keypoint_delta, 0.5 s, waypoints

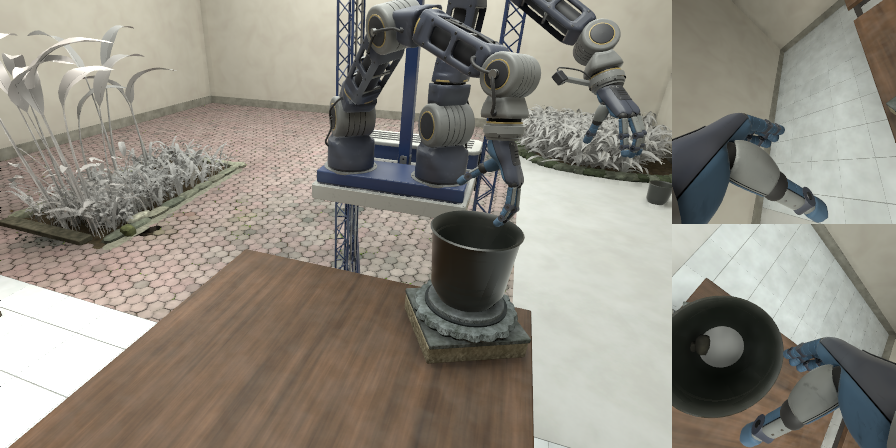R 270 304 733, -48 85 22, 62 51 -60, 81, tips 13 -10 103, 18 89 104, 3 90 105, -10 90 102. L 558 238 871, 0 100 0, -28 0 96, 81, tips 13 10 103, 18 -89 104, 3 -89 105, -11 -90 102. Camera 639, 0 44 90, 100 -1 0

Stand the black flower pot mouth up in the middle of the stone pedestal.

R500497501500500501499501501t500500500i500500500m500500500r500500500 L500500500
